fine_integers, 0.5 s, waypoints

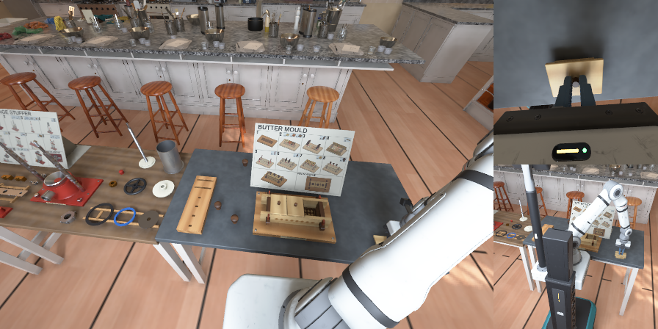R 340 -350 837, 0 0 -100, -4 -100 0, 12. Base. Camera 4 157 1563, 69 6 -72, 8 -100 0
33968,-34962,83700,31401,-629,-54,1183,0,0,0

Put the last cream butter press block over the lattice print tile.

33963,-34763,85677,31423,-616,-17,0,-19,0,0
